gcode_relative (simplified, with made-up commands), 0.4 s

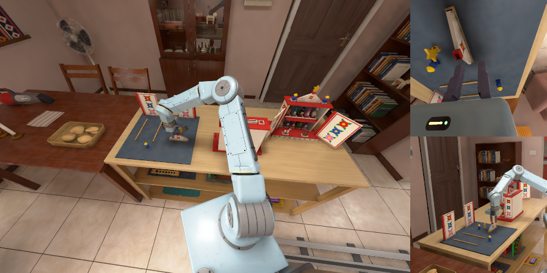R 589 165 97, -1 -1 -100, -90 43 0, 27. Base. Head -19 49. Camera 14 159 710, 62 -21 -76, -32 -95 0

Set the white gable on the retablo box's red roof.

G91 G1 X9.3 Y-12.0 Z-3.0
